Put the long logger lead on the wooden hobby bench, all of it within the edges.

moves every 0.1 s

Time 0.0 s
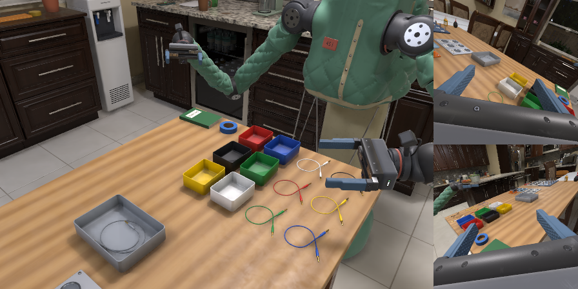C532 R470598555511507401401492488110e525677682 L557600399401507513512486598110e710656441

R501499501 L501498501500500500460
L496499500500499499460
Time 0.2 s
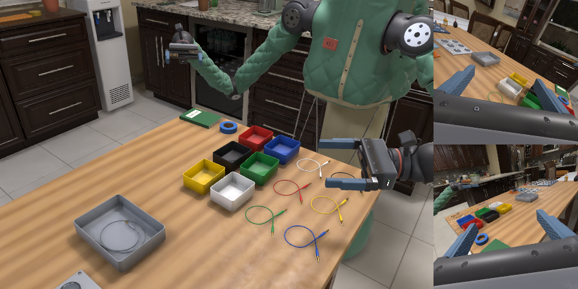C532 R471598555511507401401492488110e525677682 L556600399401507513512486598103e710656441

L489501498500498496460
L477503496500497492460
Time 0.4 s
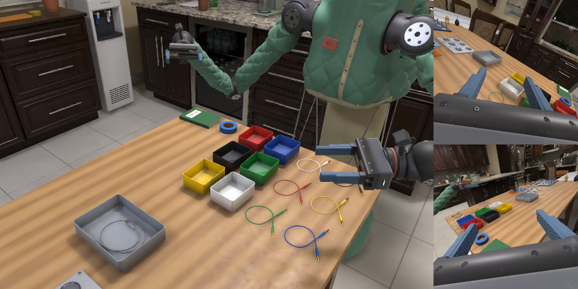C532 R471598555511507401401492488110e525677682 L553601398401511511510486598061e709654439

R500499501 L465505493500495489460
L455507492500493486470e461479474
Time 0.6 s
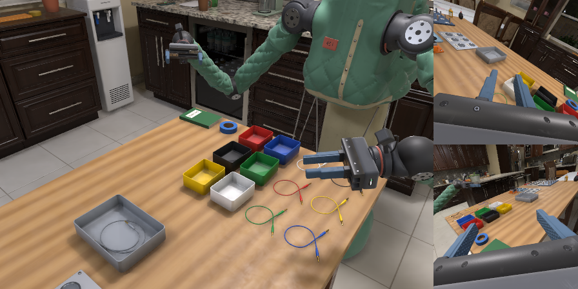C532 R471598555511507401401492488110e525677682 L545602396402519508505485599023e705650434

L451508491500492484500e451480475
L449508491500491483500e444481477
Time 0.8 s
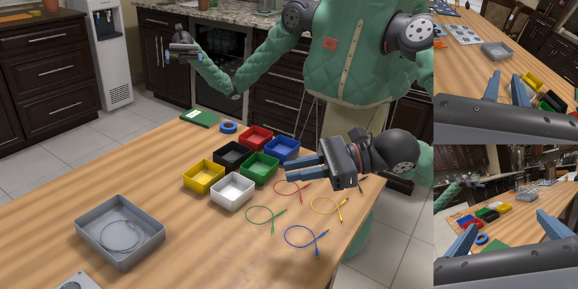C532 R470598555511507401401492488110e525677682 L534605394405531502497485599022e696646429

L449508490500491482500e439481480
L450508490500492482500
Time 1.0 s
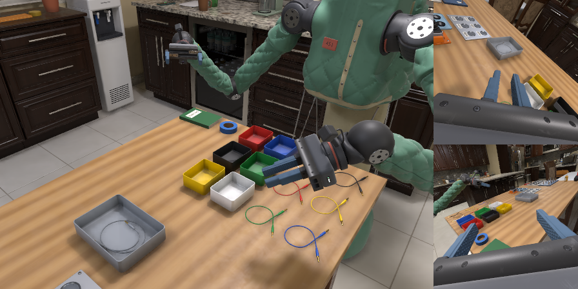C532 R470598555511507401401492488110e525677682 L523607392410543497489486598022e684642425

R501498501 L450507490500491483500
L451507490500491483500
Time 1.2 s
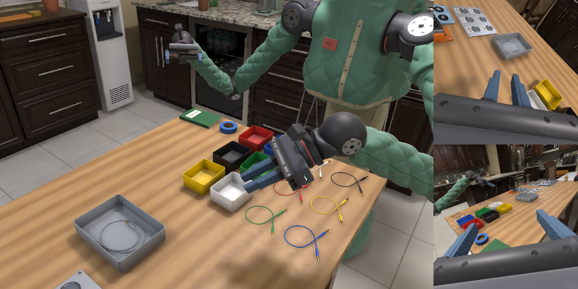C532 R470598555511507401401492488110e525677682 L512609390416553491482487597022e671637422

L451507491500491483500
L450507490500491482500
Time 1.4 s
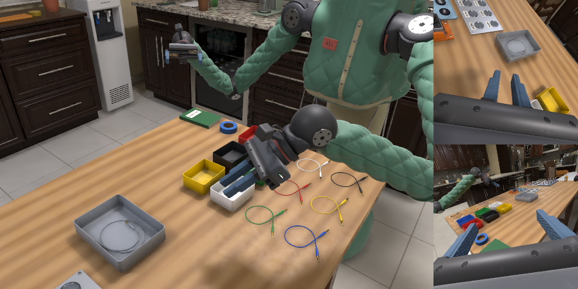C532 R470598555511507401401492488110e525677682 L501611387424563487474490596022e657632421

L451507490500492482500
L452506491500492483500
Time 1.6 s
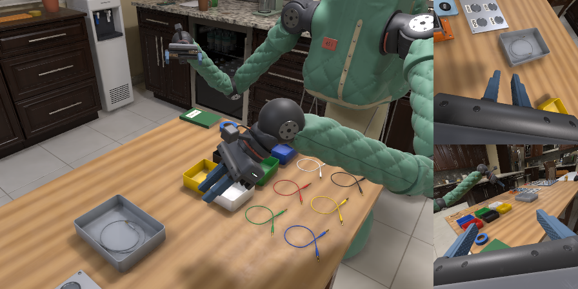C532 R470598555511507401401493488110e525677682 L491613385434573483468493595022e643626420

L452506491500491483500
L451506491500493486500
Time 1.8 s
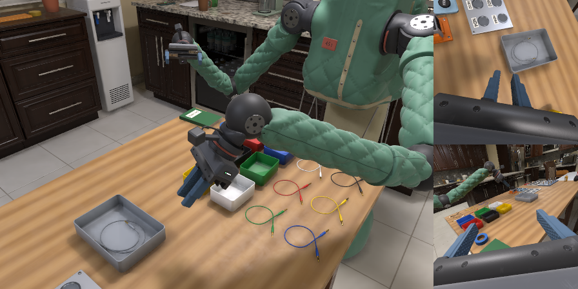C532 R470598555511507401401493488110e525677682 L480614383444580479462497592022e629619422

L450506491500495490500
L452511492500497494500
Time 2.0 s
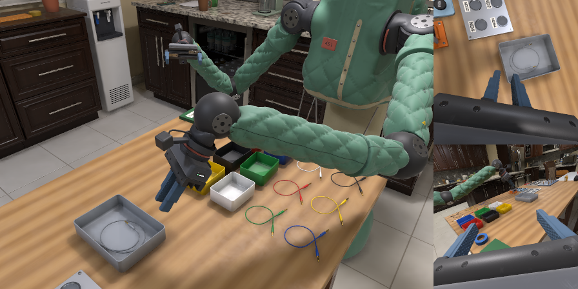C532 R470598555511507401401493488110e525677682 L469616381450584478459499591022e616612425

L454515493
L460520494
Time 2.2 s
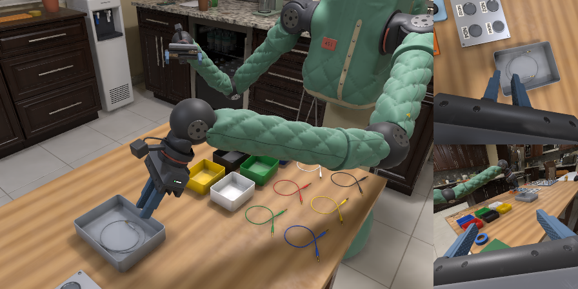C532 R470598555511507401401492488110e525677682 L460620380451584478459500591022e605607430

L468522495
L479519497
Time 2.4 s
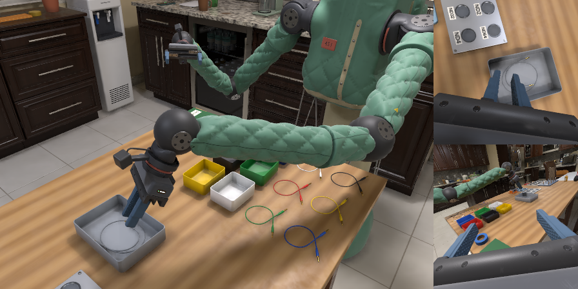C532 R470598555511507401401493488110e525677682 L453625378451584478459500591022e598605434

L488514499
L495507500
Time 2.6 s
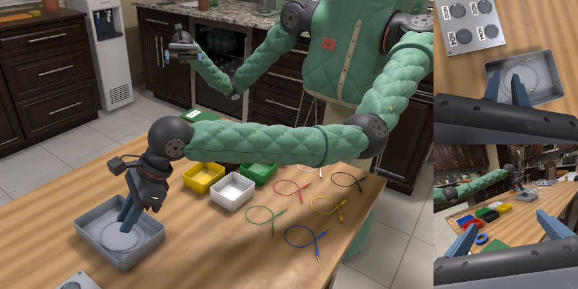C532 R470598555511507401401492488110e525677682 L451628378451584478459500591022e595604436

L500502500
L501499500
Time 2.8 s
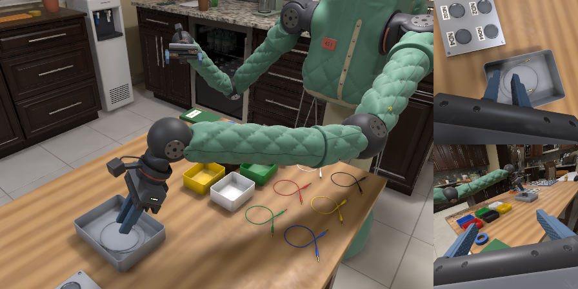C532 R470598555511507401401492488110e525677682 L451628378451584478459500591022e594605436

hold
hold
hold
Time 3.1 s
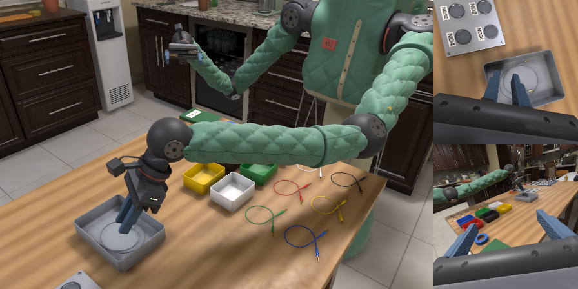C532 R470598555511507401401492488110e525677682 L451628378451584477459500591022e594604436

hold
L503497500
L504497500
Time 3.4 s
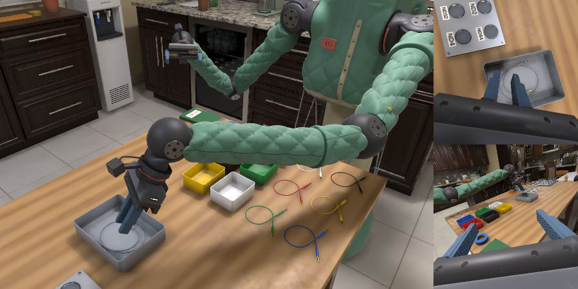C532 R470598555511507401401492488110e525677682 L451628378451584477459500591022e594605436

hold
hold
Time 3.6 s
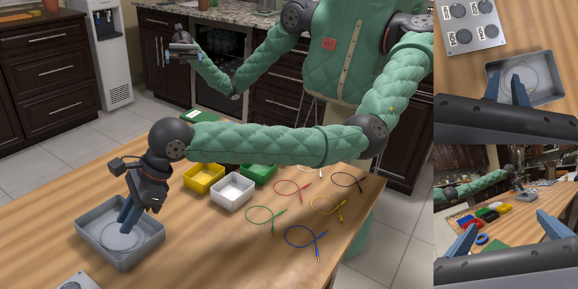C532 R470598555511507401401492488110e525677682 L451628378451584477459500591022e595605436

hold
L499503500
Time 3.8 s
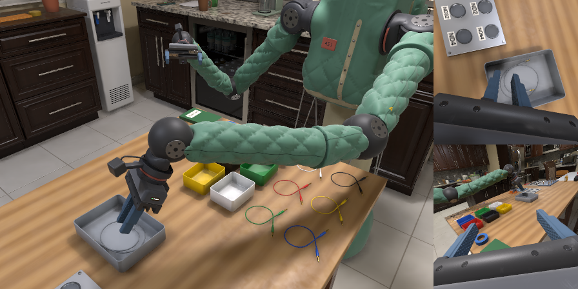C532 R470598555511507401401492488110e525677682 L451628378451584477459500591022e595605436

L496509499
L494518498e482501515
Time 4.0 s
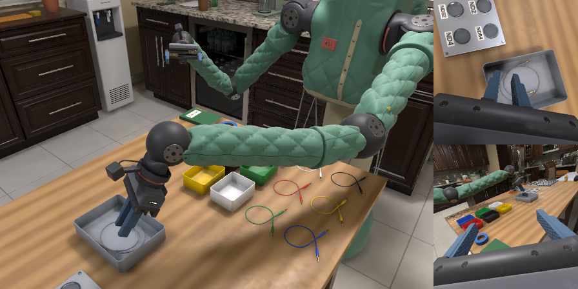C532 R470598555511507401401492488110e525677682 L450631378451584477459500591022e594605437

L495524498e482504516
L497527499e485506515
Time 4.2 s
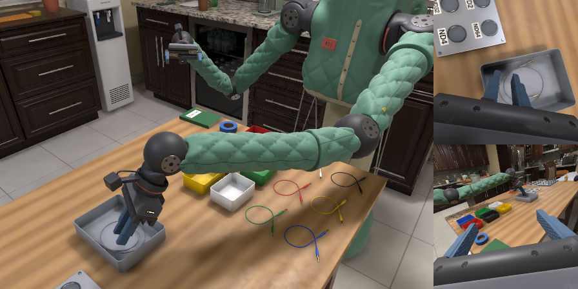C532 R470598555511507401401493488110e525677682 L448637377451584478459500591022e591606439

L500524499
L502519501
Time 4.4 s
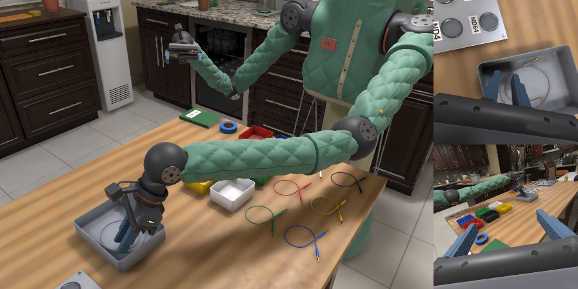C532 R470598555511507401401493488110e525677682 L448643377451584478459500591022e591608440

L502512501
L502508501
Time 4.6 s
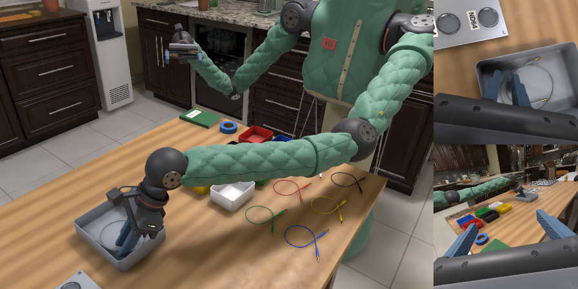C532 R470598555511507401401492488110e525677682 L448645377451584478459500591022e591610441

L501505501
hold
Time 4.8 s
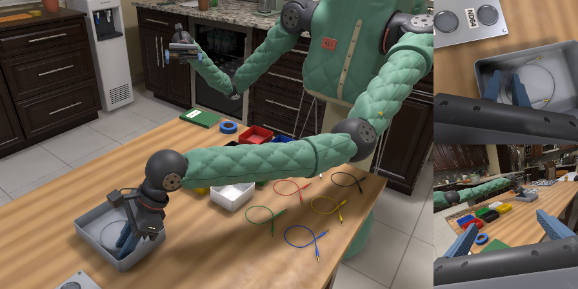C532 R470598555511507401401492488110e525677682 L448646377451584477459500591022e591610441

L502500500
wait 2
L502500500500500500478
hold
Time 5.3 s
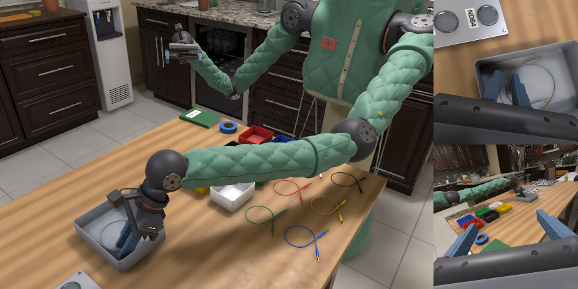C532 R470598555511507401401492488110e525677682 L448646377450584477459500591022e591611441

hold
hold
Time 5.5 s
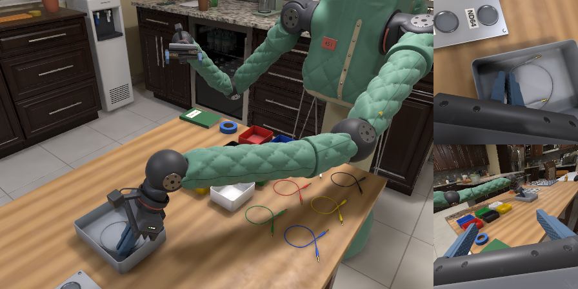C532 R470598555511507401401492488110e525677682 L448646377450584477459500591001e591610441

hold
hold
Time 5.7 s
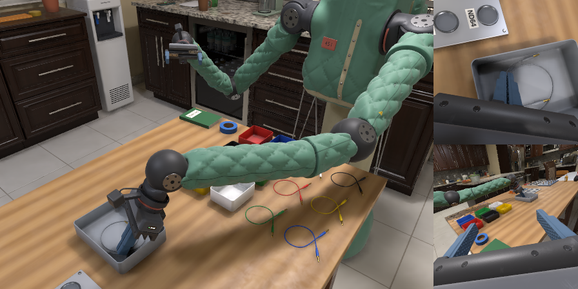C532 R470598555511507401401492488110e525677682 L448646377450584477459500591001e591610441

L502498500
L502494501
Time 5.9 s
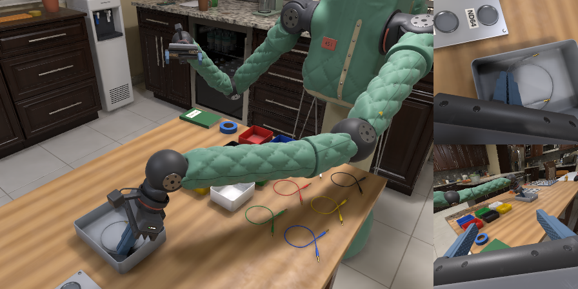C532 R470598555511507401401492488110e525677682 L448646377450584477459500591001e591610441

L503486501
L504476502
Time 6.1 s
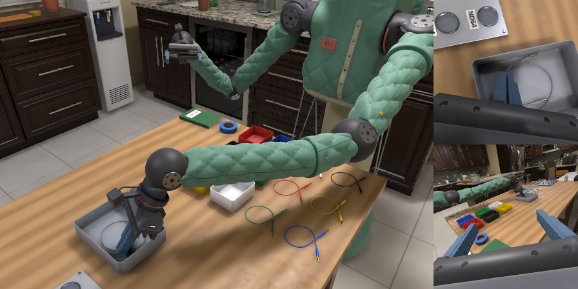C532 R470598555511507401401493488110e525677682 L448644377451584477459500591001e592610440

L505466503
L505458503
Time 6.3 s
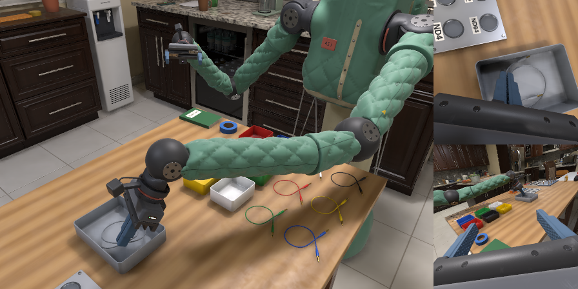C532 R470598555511507401401492488110e525677682 L449638378451584477459500591001e593608439

L505454503
L505450504
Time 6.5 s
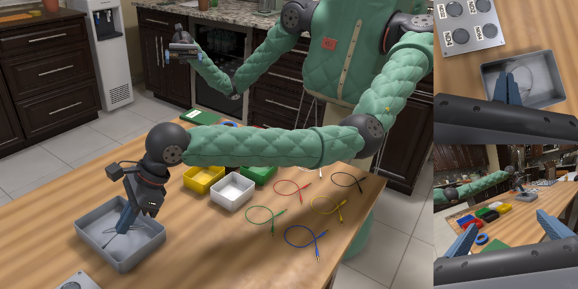C532 R470598555511507401401492488110e525677682 L450628378450584477459500591001e593604437

L505452505
L505452503e490479502
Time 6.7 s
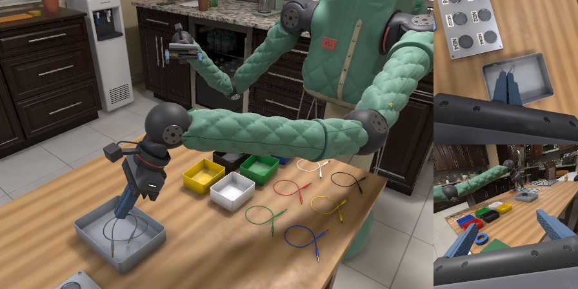C532 R470598555511507401401492488110e525677682 L450618379450584477459500591001e594600436

L505456503
L504463503
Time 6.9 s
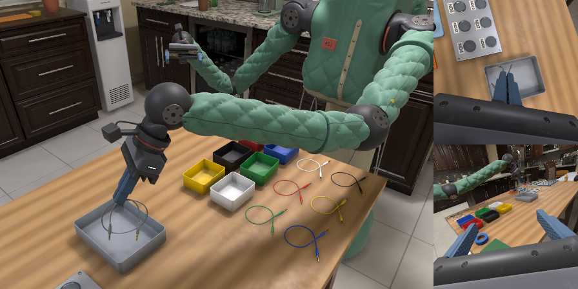C532 R470598555511507401401492488110e525677682 L451609380450584477459500591001e593597435

L504474502
L503482501
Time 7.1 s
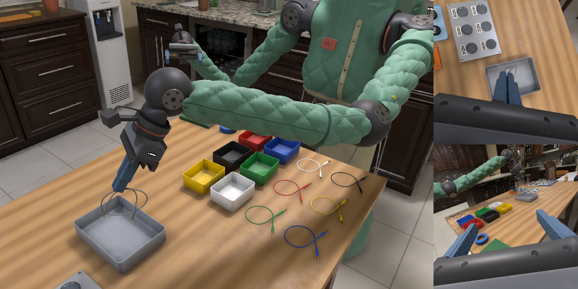C532 R470598555511507401401492488110e525677682 L452603380451584477459500591001e593594435

L502489501
hold
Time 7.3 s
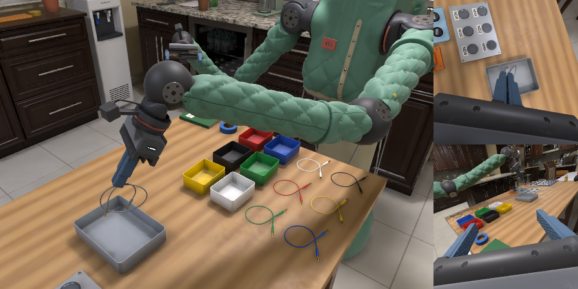C532 R470598555511507401401492488110e525677682 L452601380451584477459500591001e593593434

hold
hold
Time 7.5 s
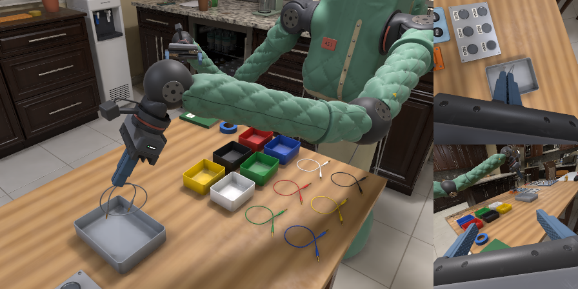C532 R470598555511507401401492488110e525677682 L452601381451584477459500591001e593593434

L502498500
hold
